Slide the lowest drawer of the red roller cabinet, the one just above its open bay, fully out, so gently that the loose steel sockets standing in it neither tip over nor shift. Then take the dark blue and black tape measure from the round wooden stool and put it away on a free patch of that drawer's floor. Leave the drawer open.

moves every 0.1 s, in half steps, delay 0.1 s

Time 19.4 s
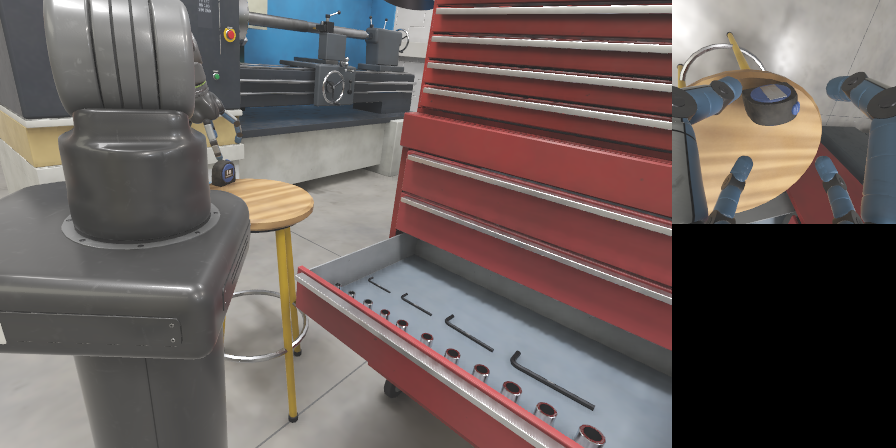C523 R422562520517592536591472529100t500442647i558500647m500558646r442500646e423459419

R510524499500494500500
R516542501500490500500t500505500i495500500m500495500r505500500
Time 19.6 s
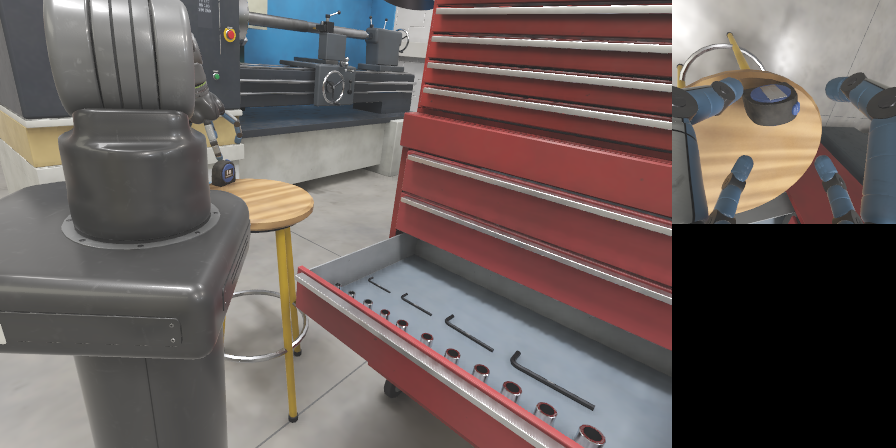C523 R423562520517592536591472529095t500445647i556500647m500556646r444500646e423459419

R516554504500490500500t500505500i495500500m500495500r505500500
R514564508500492500500t500505500i495500500m500495500r505500500
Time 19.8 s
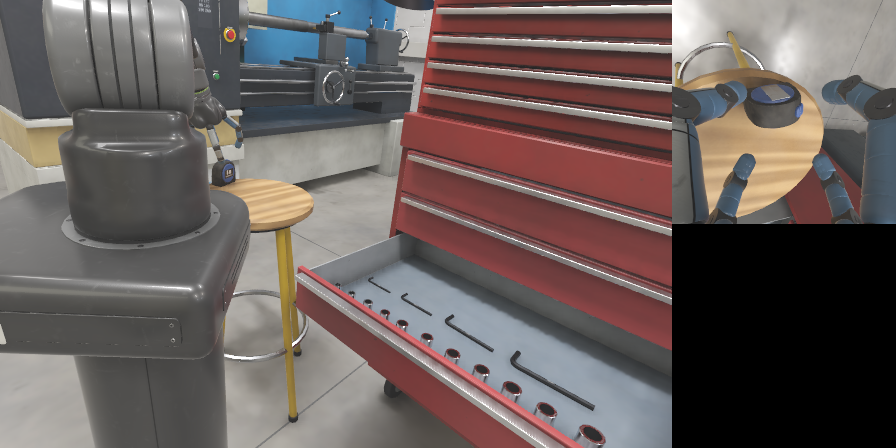C523 R424567520516592537590472533088t500448647i552500647m500552646r448500646e424460421

R511568508500494500500t500505500i495500500m500495500r505500500
R507560510t500505500i495500500m500495500r505500500
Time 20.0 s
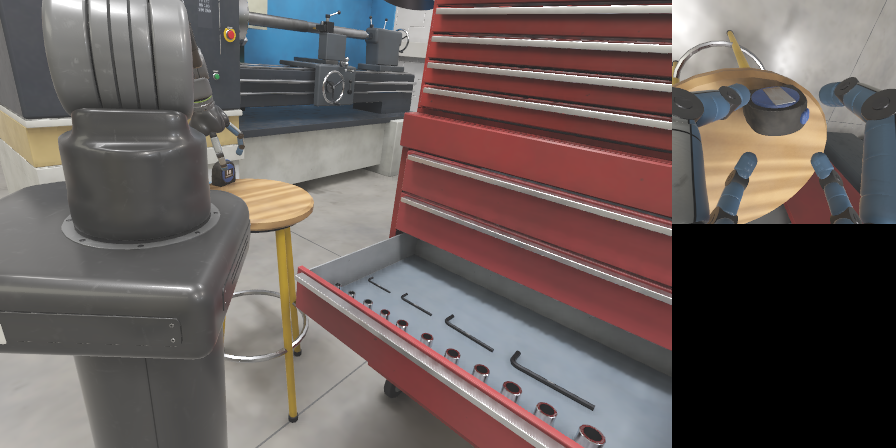C523 R425572521515592537590472534082t500452647i549500647m500549646r451500646e425463423

R506550508t500505500i495500500m500495500r505500500
R504536507t500505500i495500500m500495500r505500500
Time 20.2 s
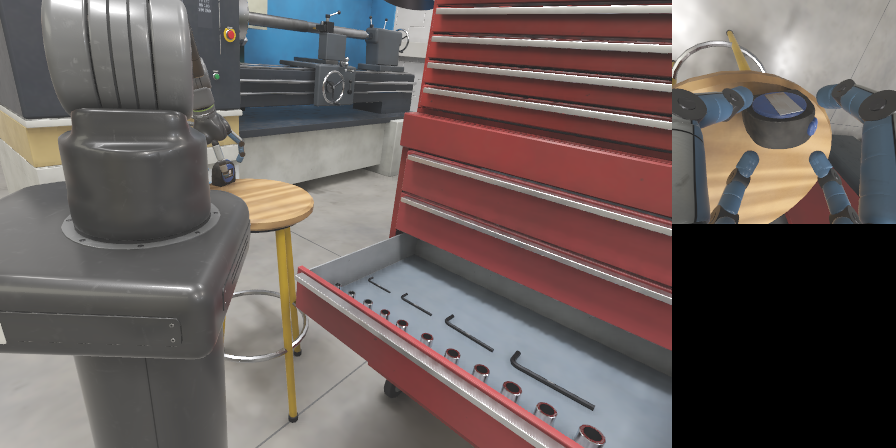C523 R426577521515592537589472535076t500455647i546500647m500547646r454500646e425466424

R503524506t500505500i495500500m500495500r505500500
Rt500505500i495500500m500495500r505500500
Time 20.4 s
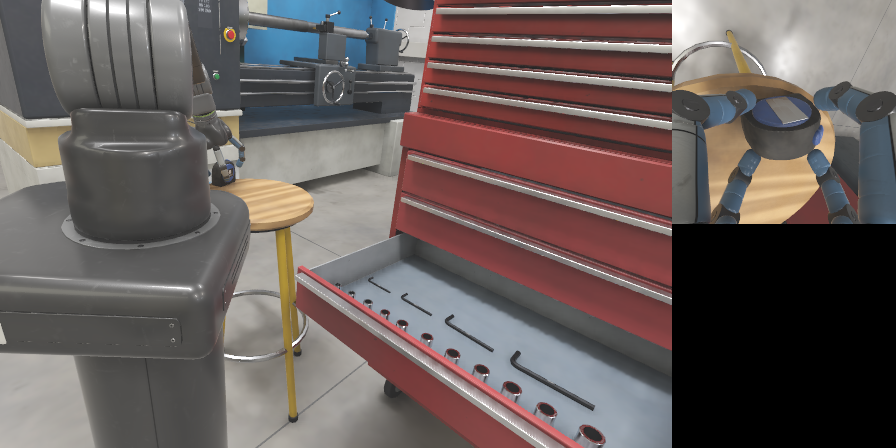C523 R426579522515592537589472535070t500458647i544500647m500544646r456500646e425468425

Rt500505500i495500500m500495500r505500500
R500502500t500505500i495500500m500495500r505500500
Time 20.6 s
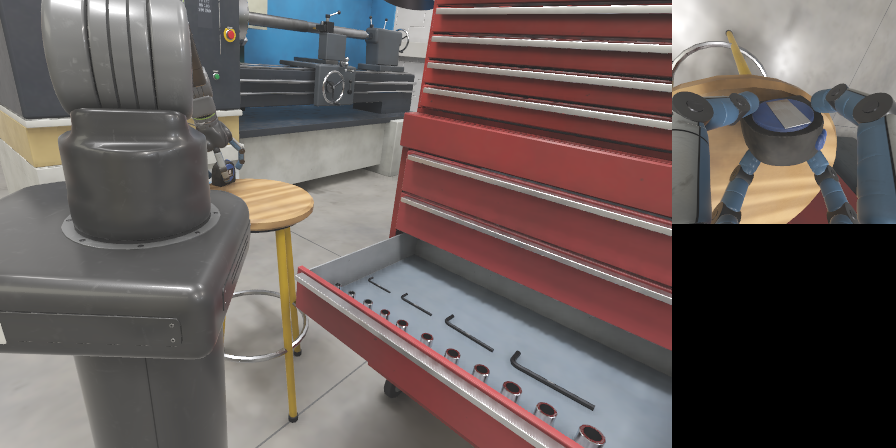C523 R426580522515592537589472535064t500461647i541500647m500541646r459500646e425468426

Rt500505500i495500500m500495500r505500500
Rt500505500i495500500m500495500r505500500
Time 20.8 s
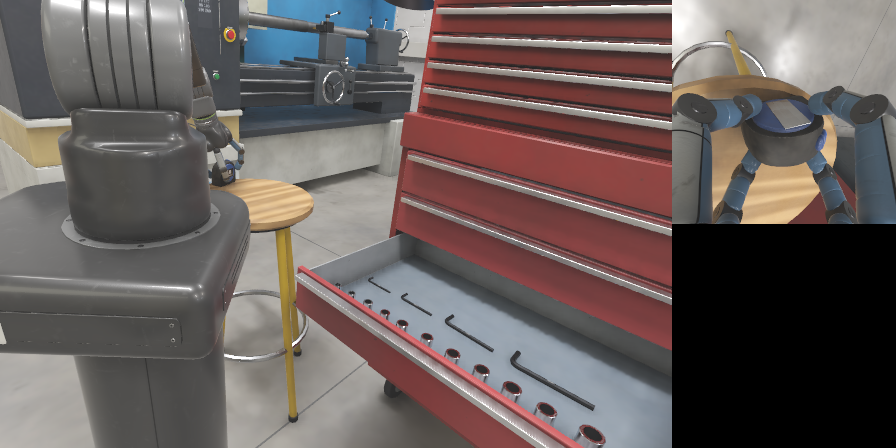C523 R426580522515592537589472535058t500464647i538500647m500538646r462500646e425468426

Rt500505500i495500500m500495500r505500500
Rt500499500i495500500m500495500r505500500
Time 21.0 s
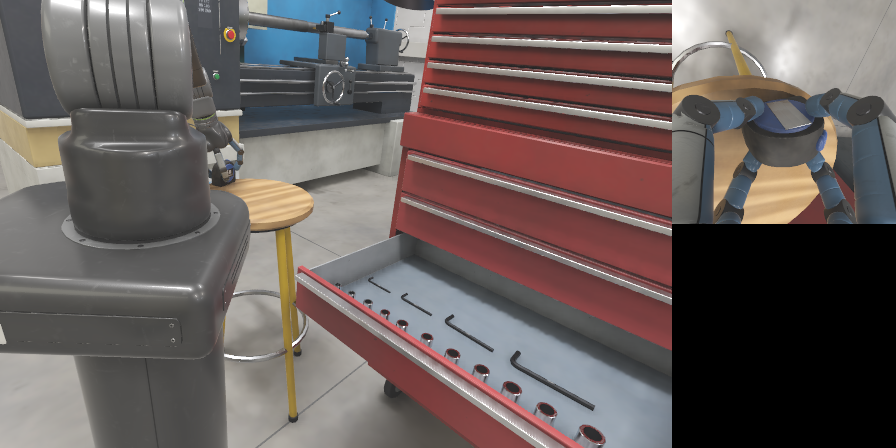C523 R426580522515592537589472535052t500467647i535500647m500535646r465500646e425468426

Rt500498500i495500500m500495500r505500500
Ri495500500m500495500r505500500
Rt500501500i499500500m500499500r501500500
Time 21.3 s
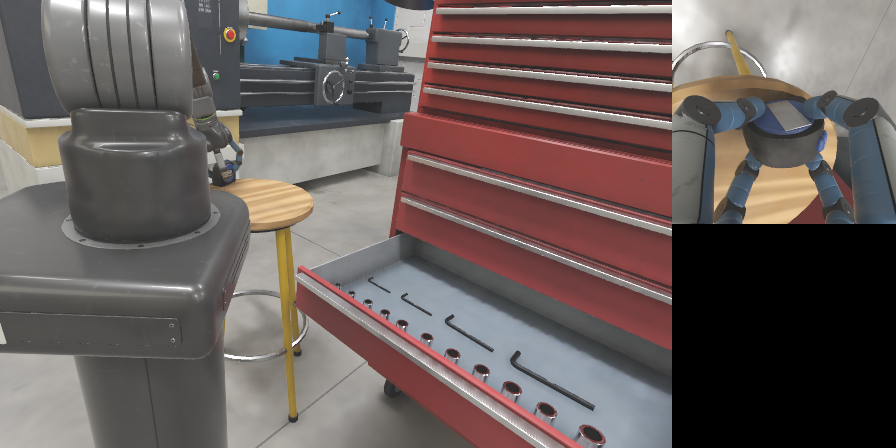C523 R426580522515592537589471535050t500465647i533500647m500531647r468500647e425468426

Rt500507498i491500497m500492497r508500497
Rt500513496i482500493m500484494r516500494
Rt500516494i477500490m500478491r522500491
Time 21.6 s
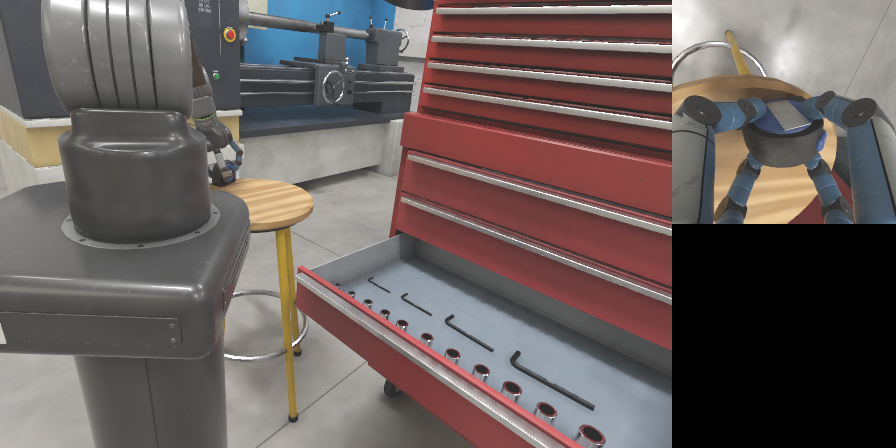C523 R426580522515592537589472535045t500468646i530499646m499529646r471501646e425468426

Ri480502491m502480491r520498491
Ri482504492m504482492
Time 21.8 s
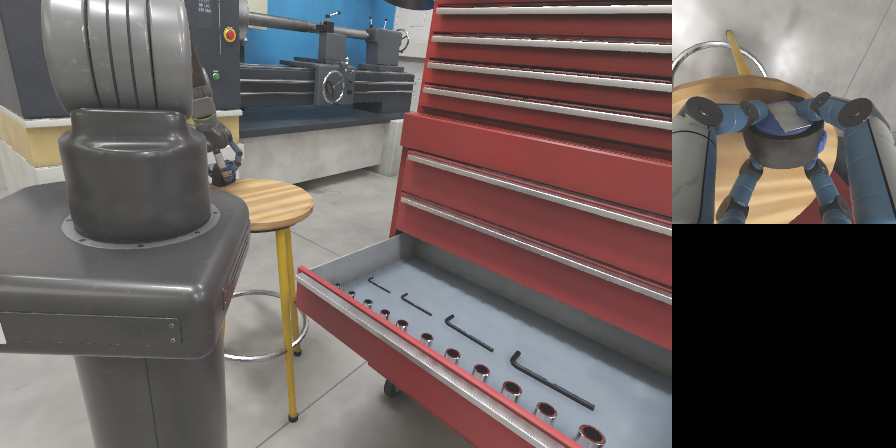C523 R426580522515592537589472535041t500470646i528497645m497527645r472503645e425468426

Rt500512495i483505493r518495492
hold
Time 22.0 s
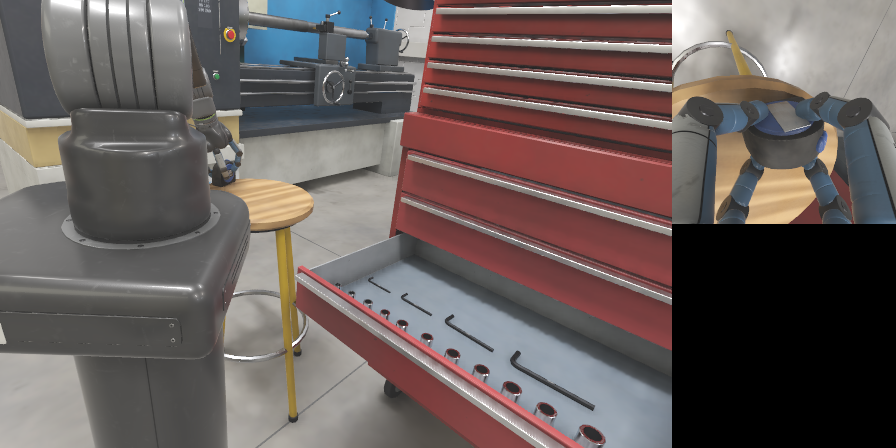C523 R426580522515592537589472535041t500470646i528497645m498527645r472503645e425468426

Ri483506493m505483493
hold
R500496500i483507493r518494492
hold
Ri483508493m506483493r518493492
R500498500
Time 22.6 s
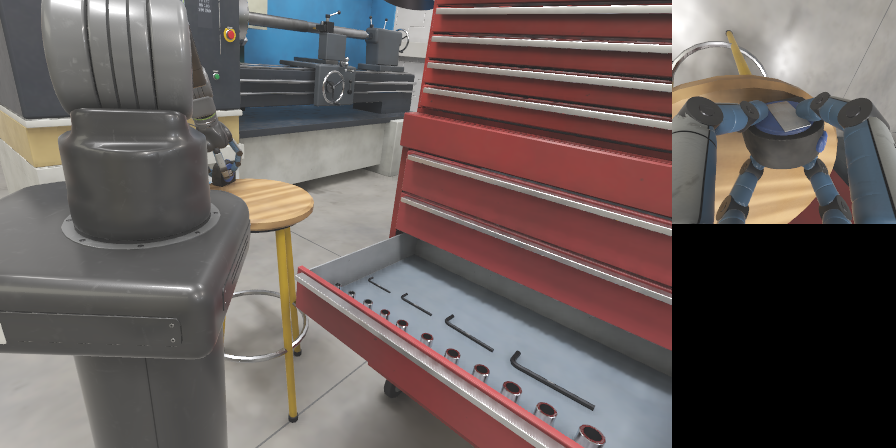C523 R426580522515592537589472535041t500470646i528498645m498527645r472502645e425468426

hold
Rr518492492
R503490500
R507476499i483509493m507483492r518491492
R524456496500502500500
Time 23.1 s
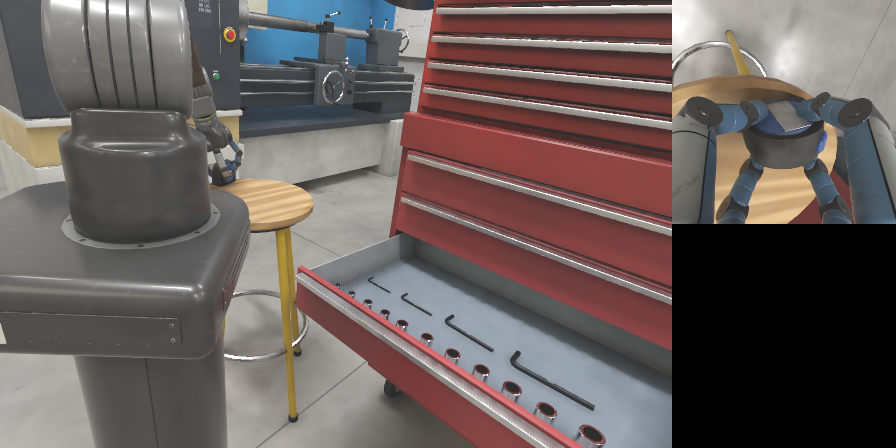C523 R426580522515592537589472535041t500470646i528498645m497527645r472502645e425468426

R547440490499504501500
R578432481499506501500
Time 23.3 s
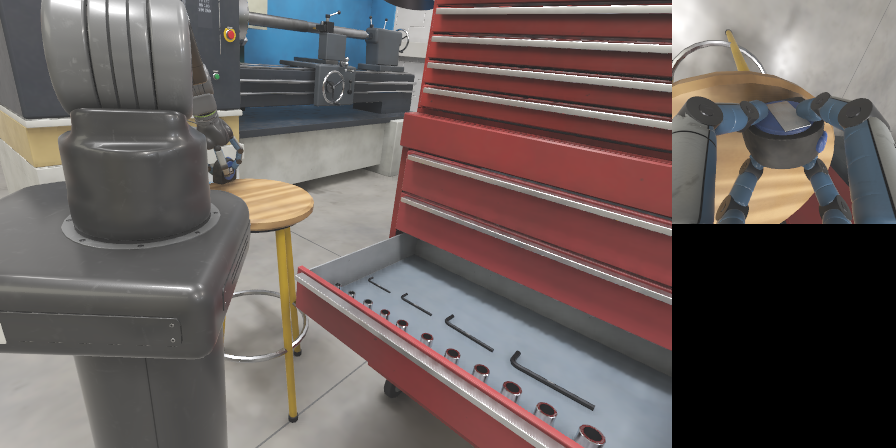C523 R428576522515592537589472535041t500470646i528498645m498527645r472502645e427464424

R605434471499508504500t500513495i483510493m508483493r518490492
R626446461499508504500
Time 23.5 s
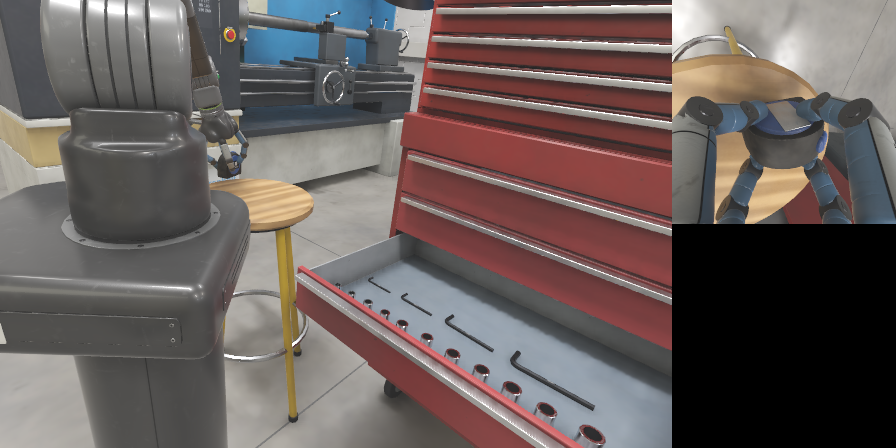C523 R434571520515592537590472533041t500470646i528498645m498527645r472502645e431459422

R636460454497510503500
R640474447497510503500i483511492m509483492r518489492
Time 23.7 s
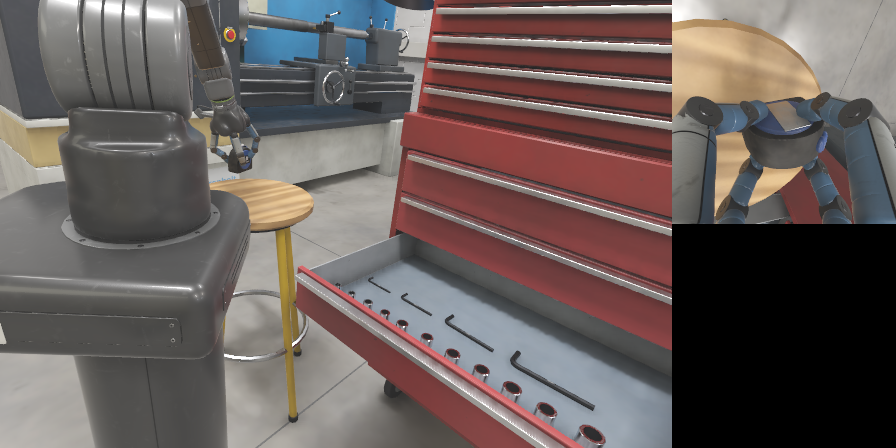C523 R444566517515592536591473531041t500470646i528498646m498527645r472502645e437454420

R641484443497510503500
R641492437497510503500
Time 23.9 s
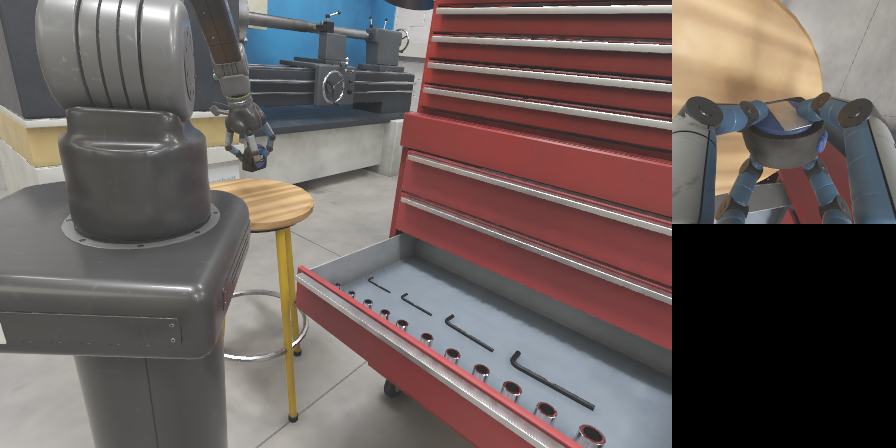C523 R455565513515592535592474529042t500470646i528498645m498527645r472502645e442450418

R638500435496510501500
R636508429496512501500
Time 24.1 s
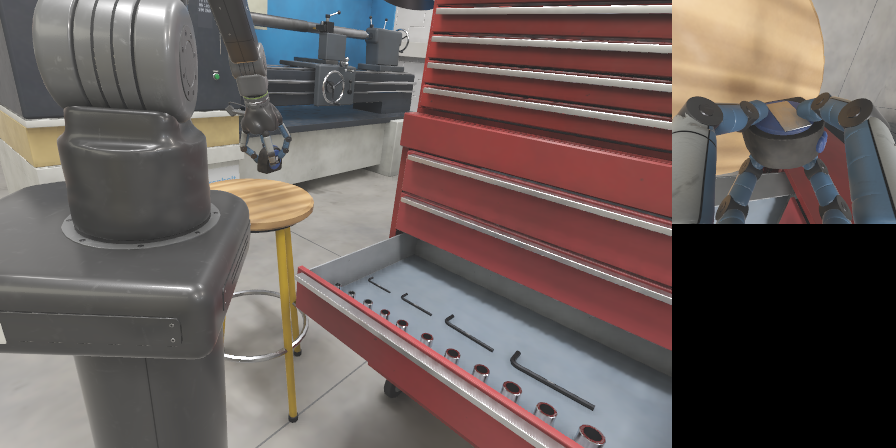C523 R466564507515593534593475526042t500470646i528498645m498527645r472502645e448448416

R634514427496512501500i483512492m510483492r518488491
R633518423497512500500
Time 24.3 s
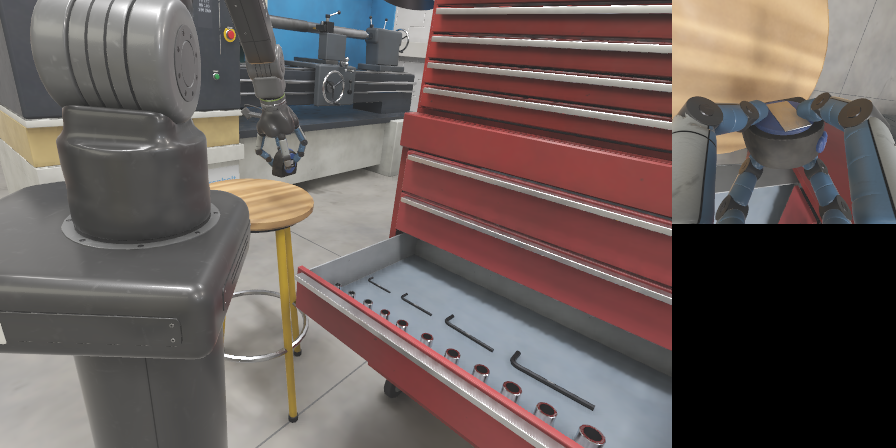C523 R477565502516593532594476524042t500470646i528498645m498527645r472502645e453446414

R630522420497512500500
R627526418497512500500
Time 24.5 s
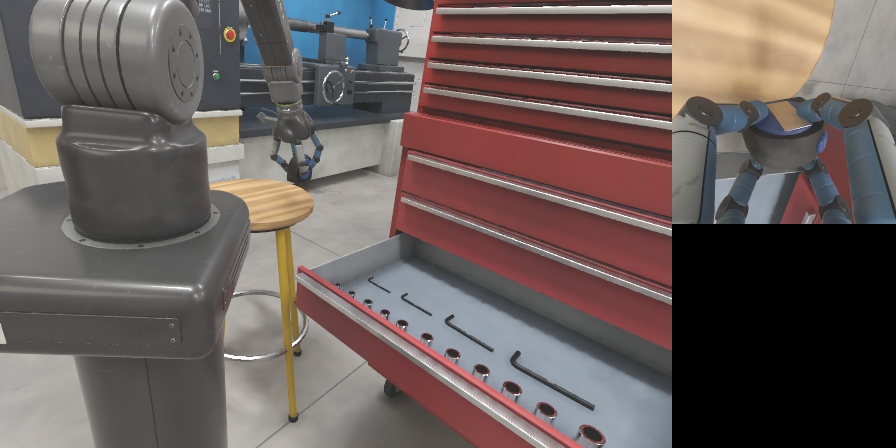C523 R487567495517594531595476521042t500470646i528498645m498527645r472501645e458445412

R626530416499512501500i483513492m511483492r518487491
R624534415499512501500
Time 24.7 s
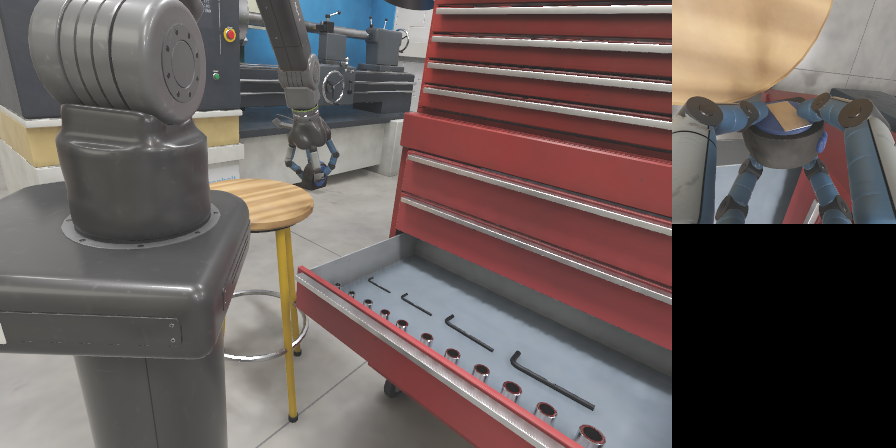C523 R495568491517594530595476519042t500470646i528498645m498527645r472501645e461444411

R623536413500512500500
R620540413499512499500m512483492
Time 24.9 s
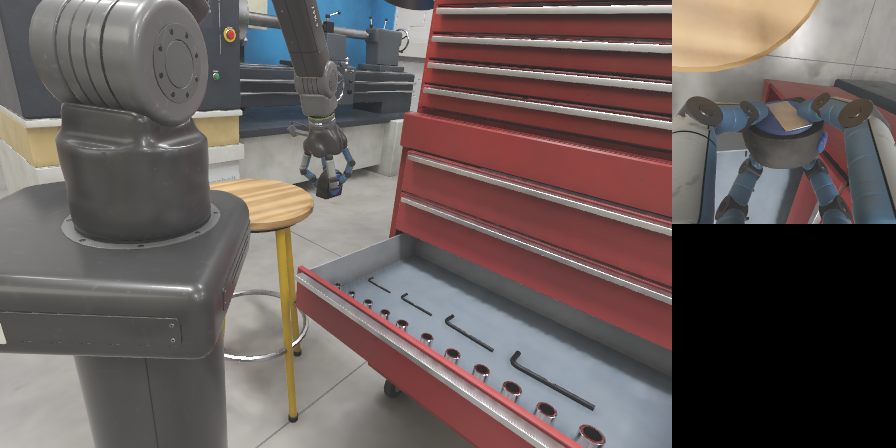C523 R507571482518594529596477515042t500470646i528499645m498527645r472501645e470444409

R619542412499512499500
R619544415499512499500
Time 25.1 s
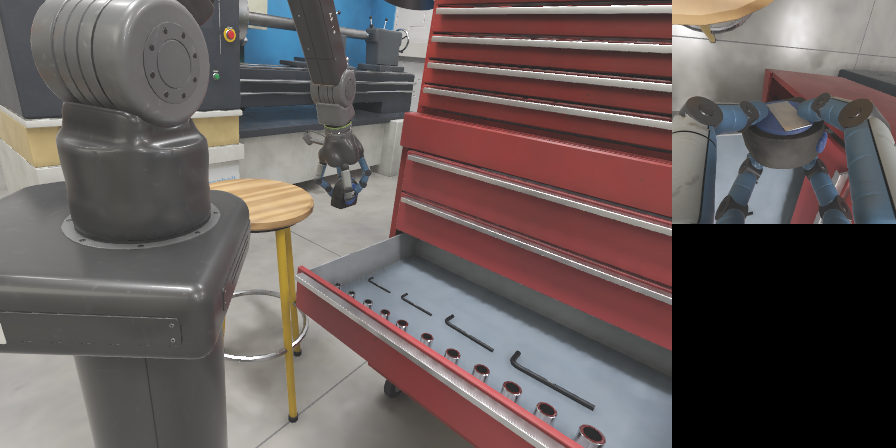C523 R516575475519594528597477512042t500470646i528499645m498527645r472501645e476445407

R619546415501512499500
R619550418501512499500m513483492
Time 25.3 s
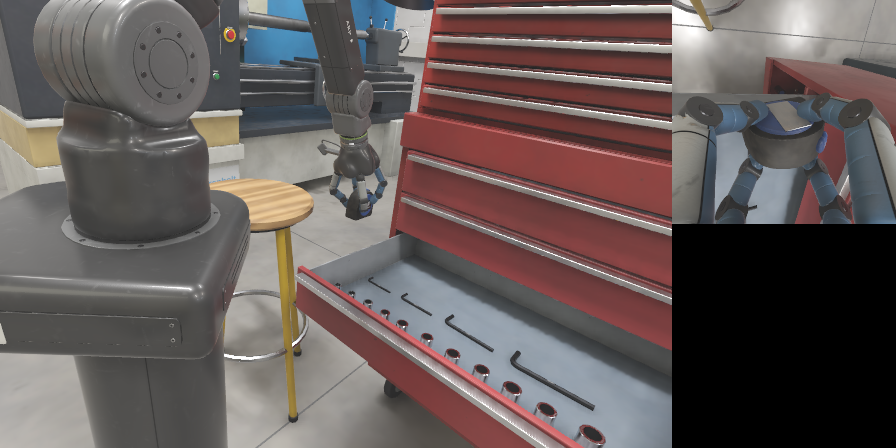C523 R526578468521594527597476509042t500470646i528499645m498527645r472501645e483447405

R620554419503512497500
R619558423503512497500
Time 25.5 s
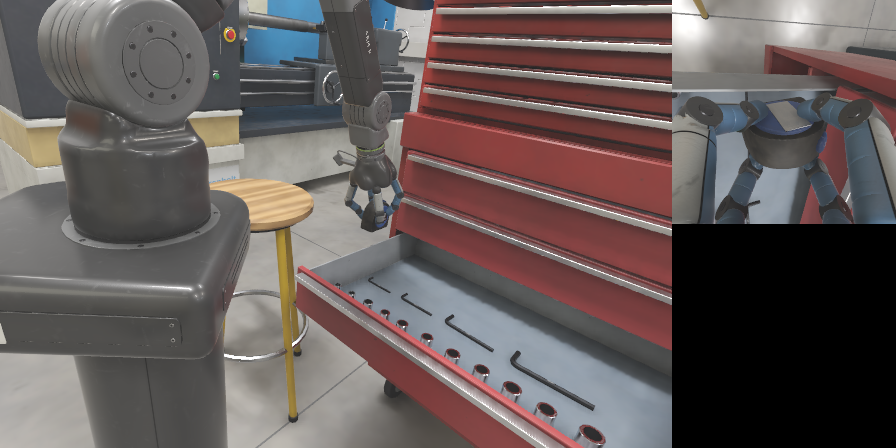C523 R535582461522594527597476505042t500470646i528498645m498527645r472501645e490450403

R620562428504512496500
R617570436504512496500
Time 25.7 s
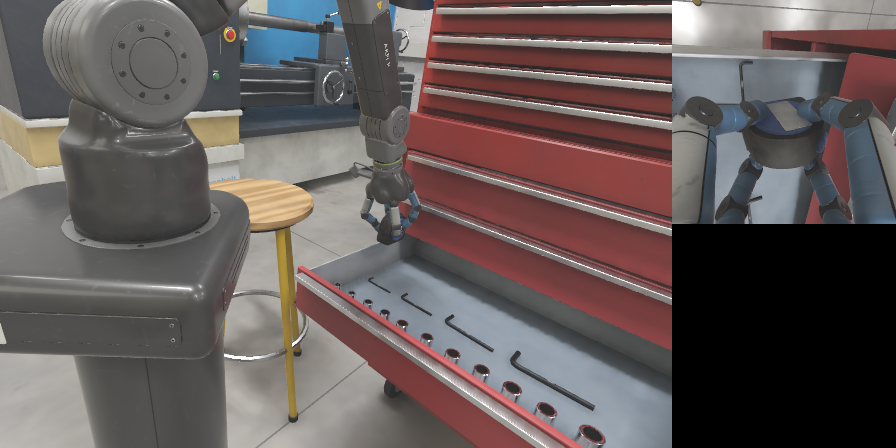C523 R544587455523593527597475502042t500470646i528498645m498527645r472501645e497454400

R614580445504510496500
R603588456503510494500
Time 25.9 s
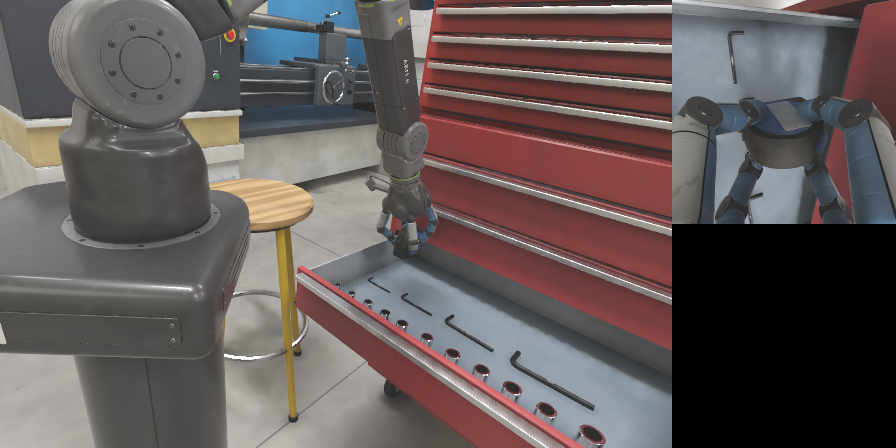C523 R554593450525593527597474499042t500470646i528498645m498527645r472501645e505459398

R585592471503508494500
R562584486
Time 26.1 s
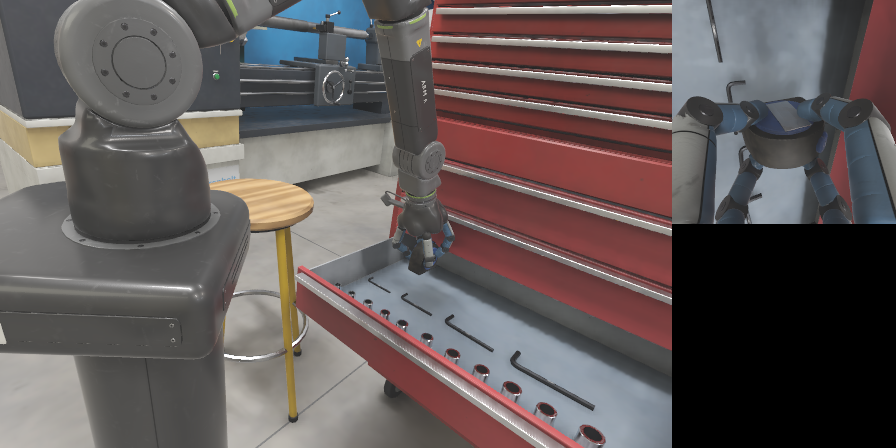C523 R562600446527592527596473496042t500470646i528498645m498527645r472501645e510466396

R538568496
R520546500
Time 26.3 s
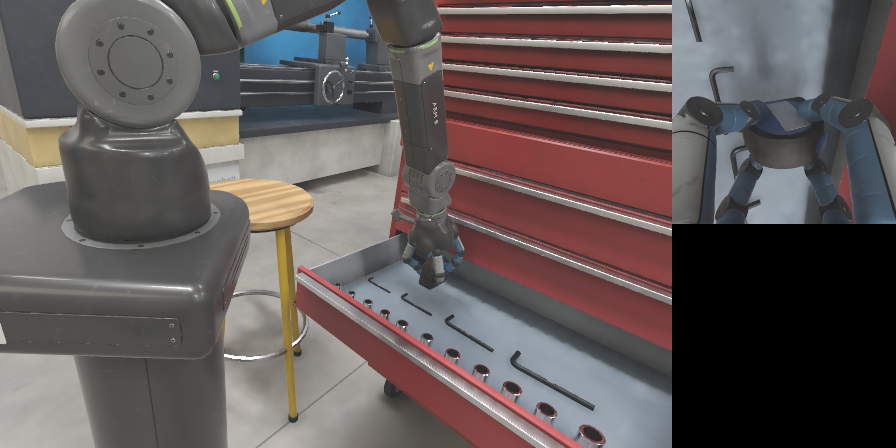C523 R566605445528592527596472495042t500470646i528498645m498527645r472501645e512470396

R507524501
R503510500
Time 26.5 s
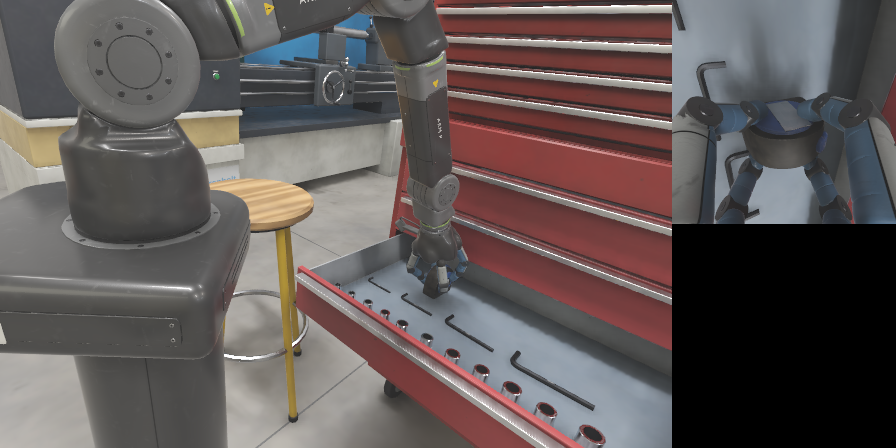C523 R569611445529592527596472494042t500470646i528498645m498527645r472501645e515475397

hold
R500500500
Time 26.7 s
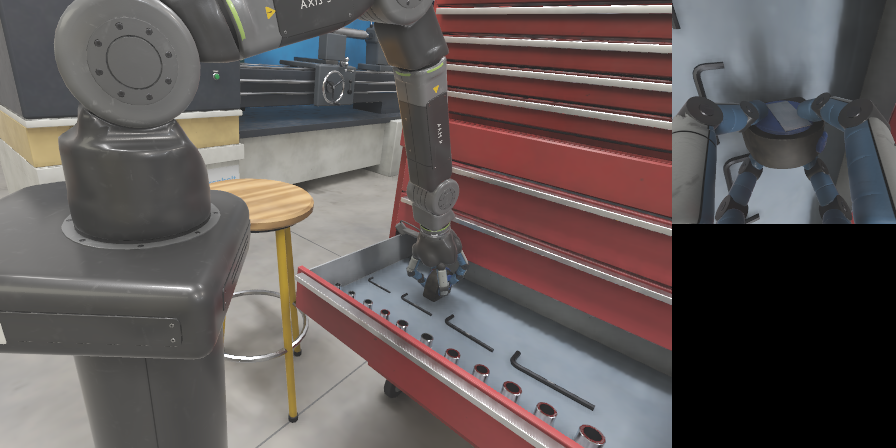C523 R569611445529592527596471494042t500470646i528498645m498527645r472501645e515476397

hold
hold
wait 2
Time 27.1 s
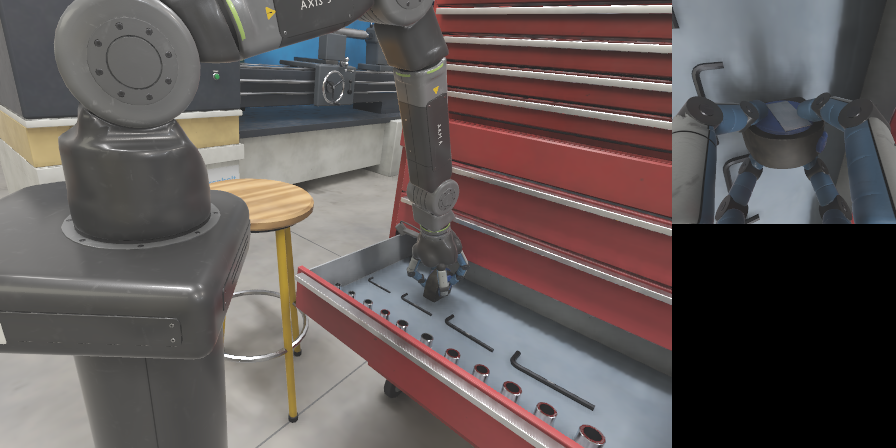C523 R569612445529592527596471494042t500470646i528498645m498527645r472501645e515476397

R500500500
Rt499514494
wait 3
R500502500
R499506499
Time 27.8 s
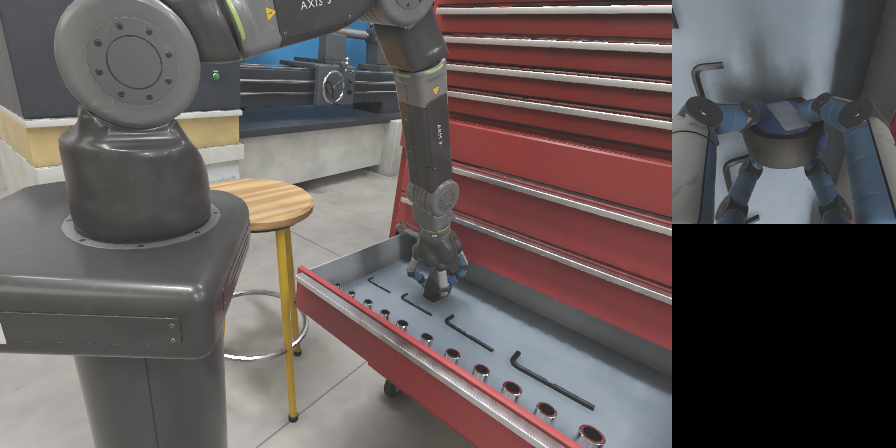C523 R569612445529592527596471494042t500470646i528498645m498527645r472501645e515476397

R499510499
R500512500
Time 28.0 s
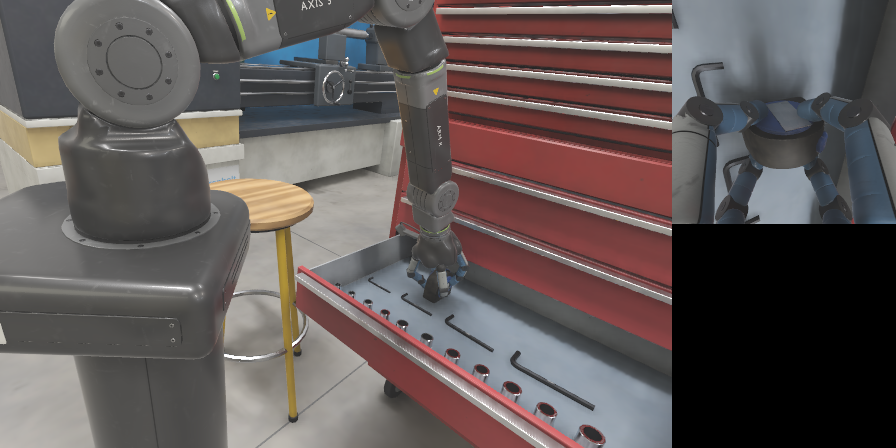C523 R569612445529592527596471494042t500470646i528498645m498527645r472501645e515476397

R500512500
R500510500
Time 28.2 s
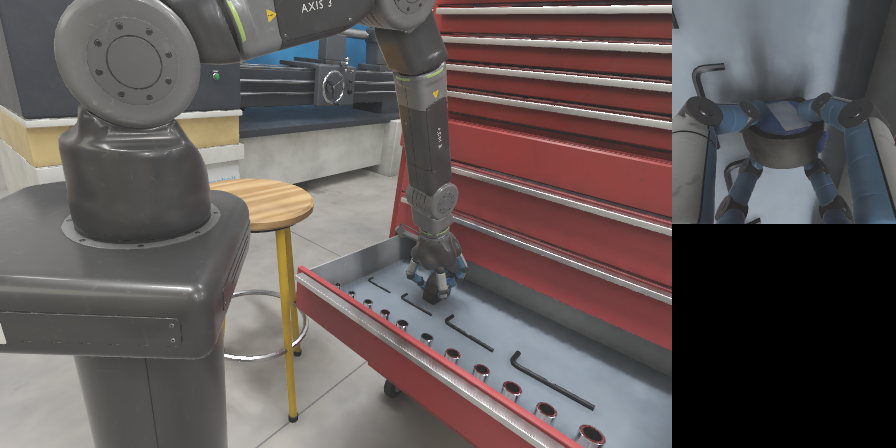C523 R569614445529592527596472494042t500470646i528498645m498527645r472501645e516478397

R500510500
R500510500
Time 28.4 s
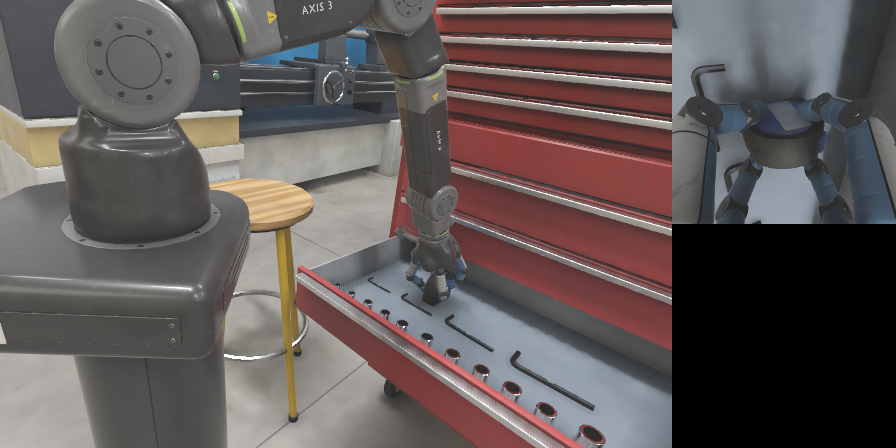C523 R569615445529592527596471494042t500470646i528498645m498527645r472501645e516478398

R500512500
R500498500
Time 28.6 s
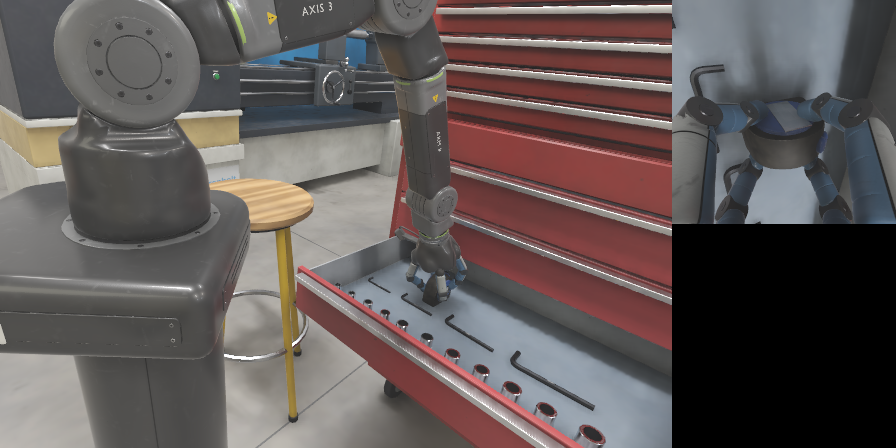C523 R569615445529592528596471494041t500470645i528499645m498528645r472501645e516479397

hold
hold
hold
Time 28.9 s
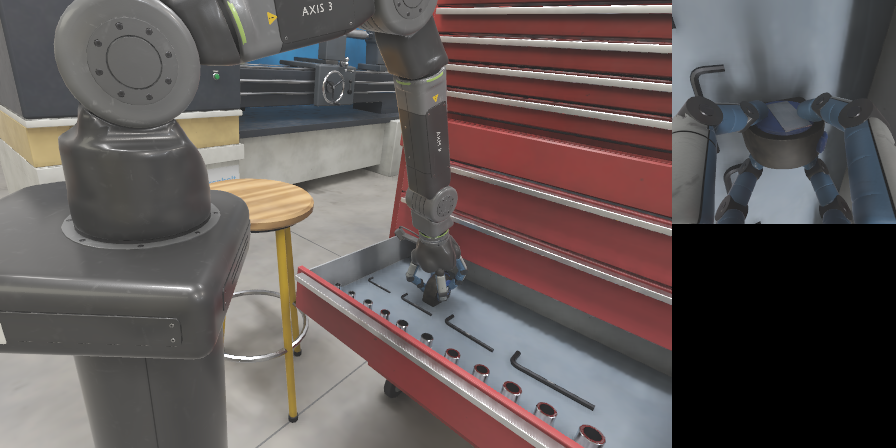C523 R569615445529592528596471494042t500470645i528498645m498528645r472501645e516478397

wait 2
R500500500t499508497i489503496m504489496r511497496
Rt500501500i498501500m501498500r502499500
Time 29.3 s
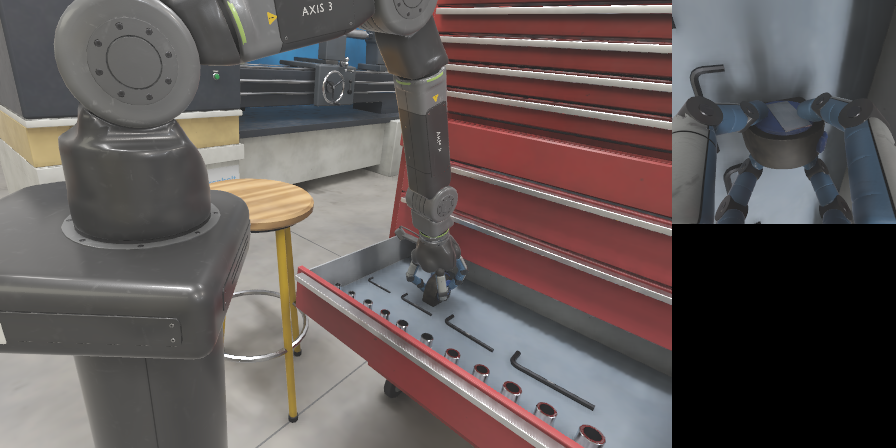C523 R569615445529592528596471494042t500470645i528498645m498528645r472502645e516478397

Rt500499500i501500500m500501500r499500500
Rt500499500i502501500m501501500r499499500
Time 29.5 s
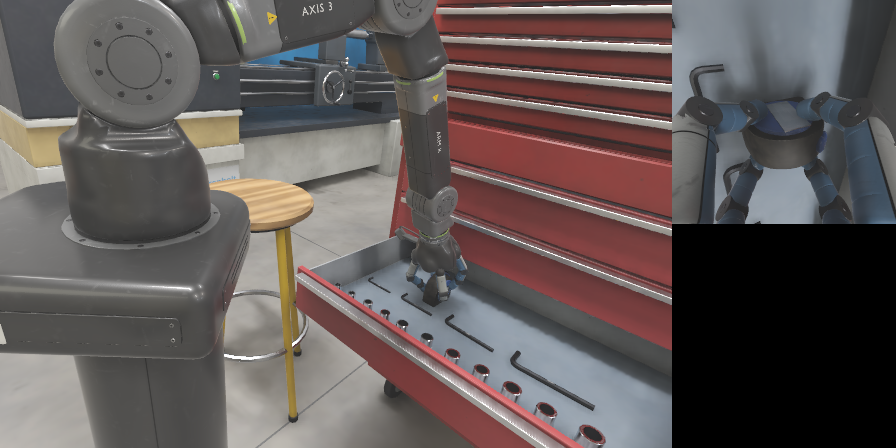C523 R569615445529592528596471494043t500469646i529497646m497528646r471502646e516478397

Rt500498500i502501500m501502500r499499500
Rt500498500i503501500m501502500r498499500
Rt500493500i509502500m502509500r492498500
Rt500492500m503510500r490497500
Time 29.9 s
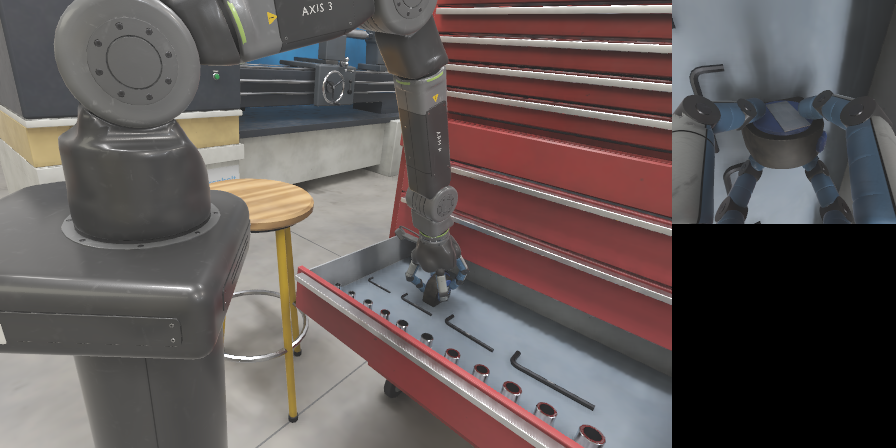C523 R569615445529592527596471494049t500466646i532498646m497531646r469502646e516478398

Rt500495501i506502501m502507501r493498501
Rt500499501
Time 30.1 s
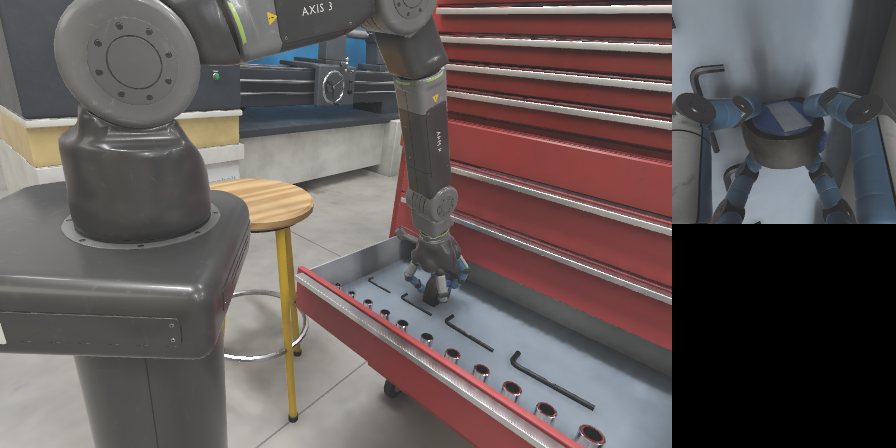C523 R569615445529592527596471494061t500460646i538499646m499538646r462500646e516478398

R499496499
R497484497
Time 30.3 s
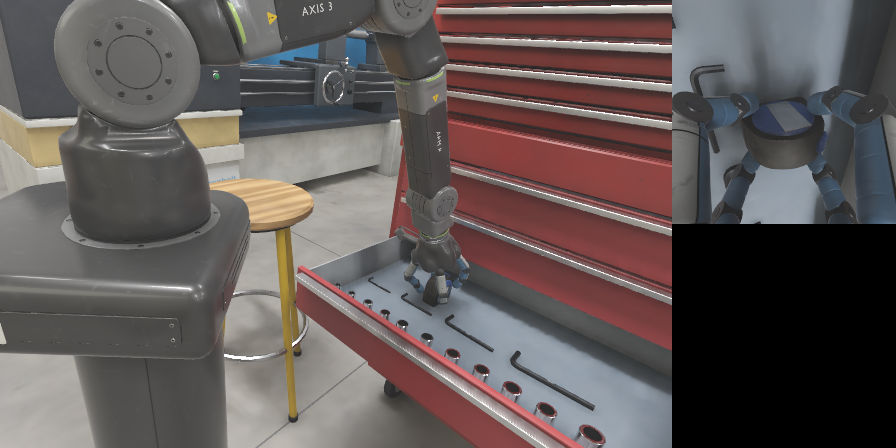C523 R569615445529592527596471494063t500460647i539500647m500539647r460500647e516478398

R494466494
R491444492
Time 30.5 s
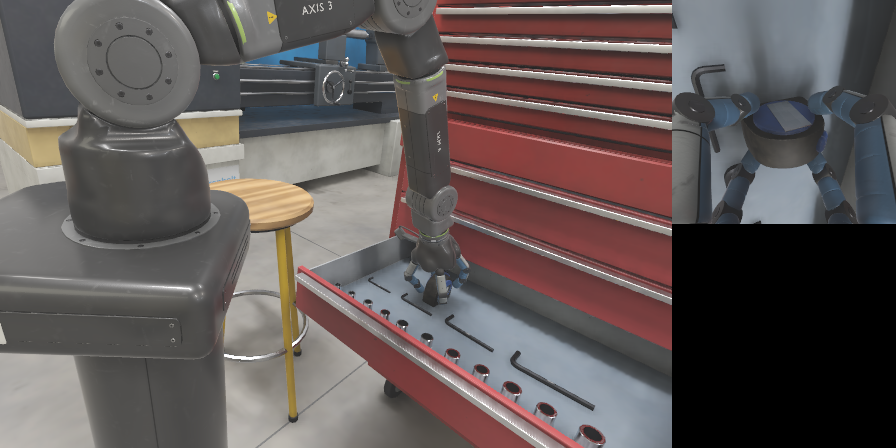C523 R569614445529592527596471494063t500460647i539500647m500539647r460500647e515477397

R486422486
R480400480
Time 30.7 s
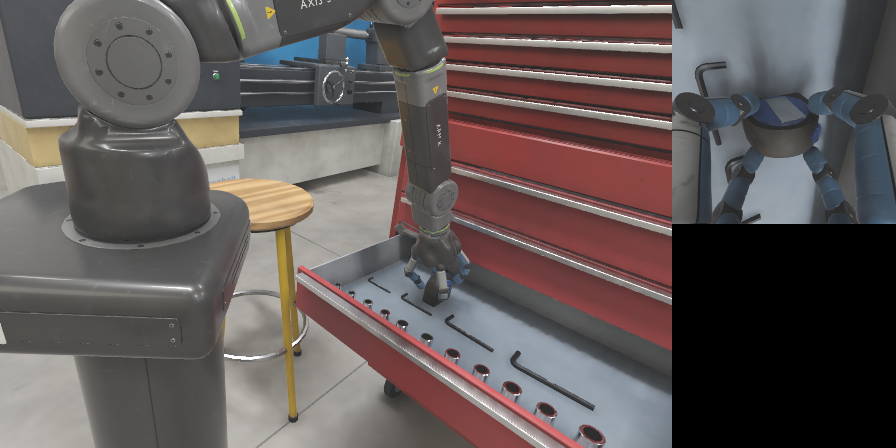C523 R568609444529592528596471494063t500460647i539500647m500539647r460500647e514472396

R473386473
R467378468
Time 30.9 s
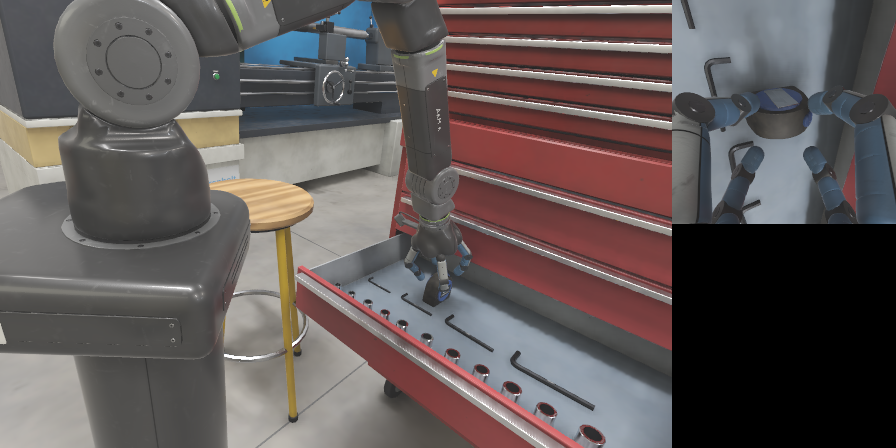C523 R566601443529592528596471494063t500461647i539500647m500539647r460500647e511464393

R465382465
R465396465
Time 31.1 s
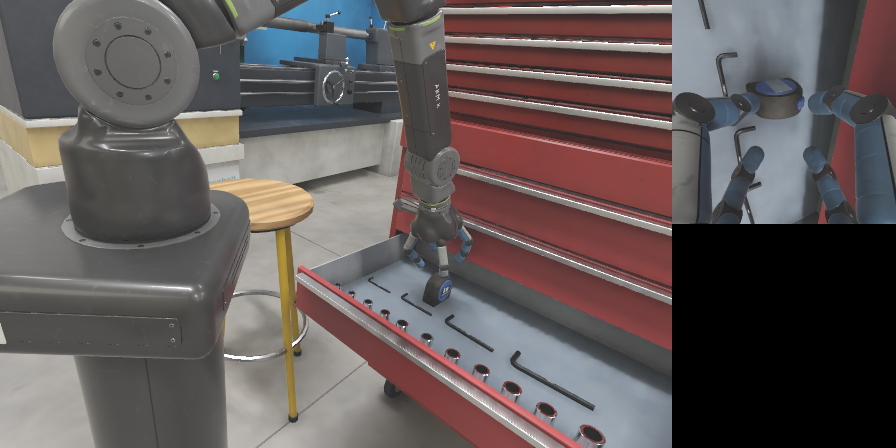C523 R564591440529591528596471494063t500461647i539500647m500539647r460500647e506455390

R467414468
R473436473
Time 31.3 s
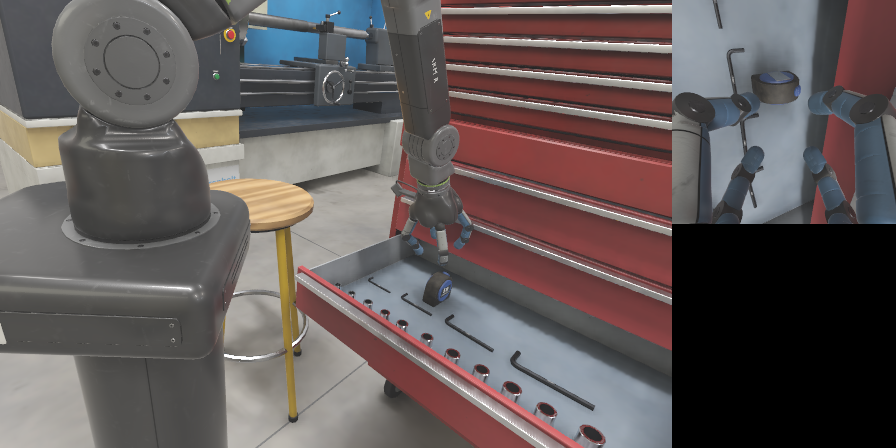C523 R561583437529591528596471494063t500461647i539500647m500539647r460500647e502449386

R480454480
hold
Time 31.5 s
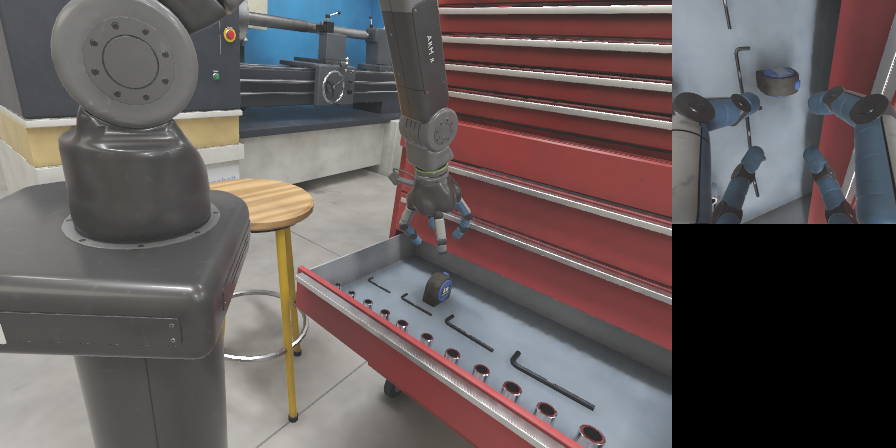C523 R558578435529592528596471494063t500461647i539500647m500539647r460500647e499445384

R494488494
hold
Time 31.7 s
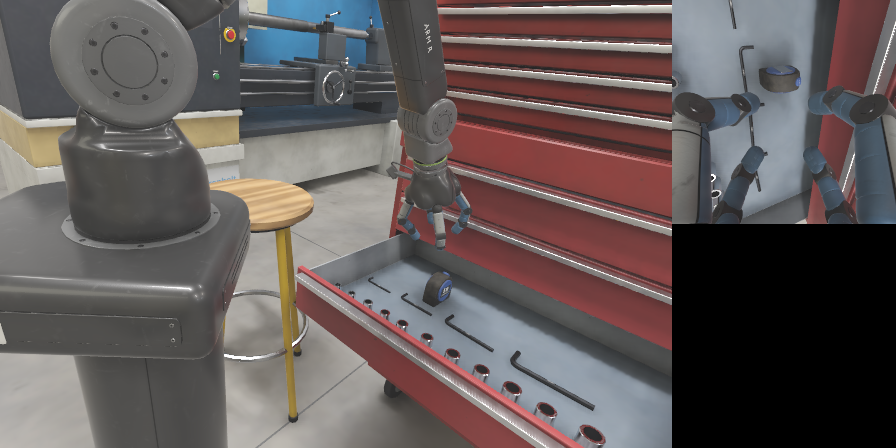C523 R558576434529592528596471494063t500461647i539500647m500539647r460500647e498444383

hold
hold
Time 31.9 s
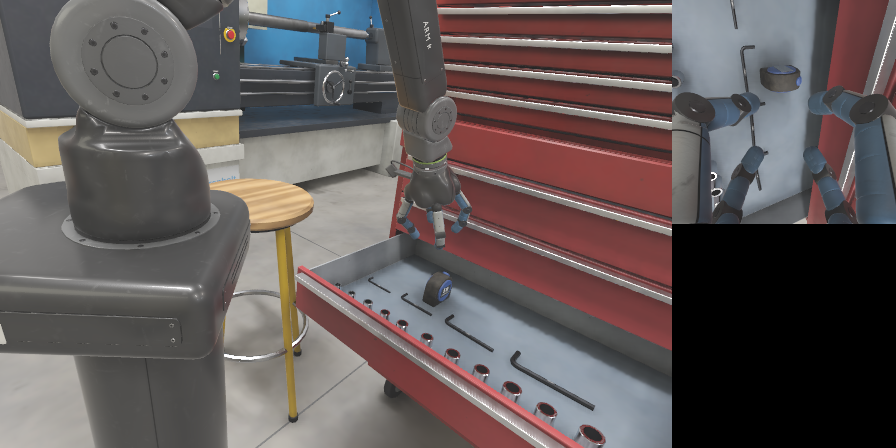C523 R557576434529592527596471494063t500461647i539500647m500539647r460500647e498444383

hold
hold
